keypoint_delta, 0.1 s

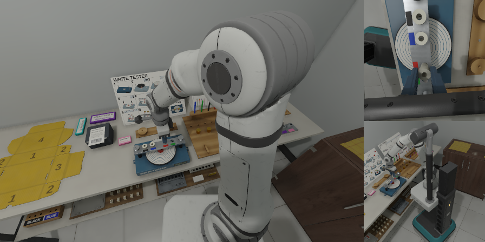R -84 543 390, 0 100 0, -27 0 96, 22. Base. Camera 1544, 0 74 68, 100 0 0

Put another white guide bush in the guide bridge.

R499515499499499507502499495 B500500500
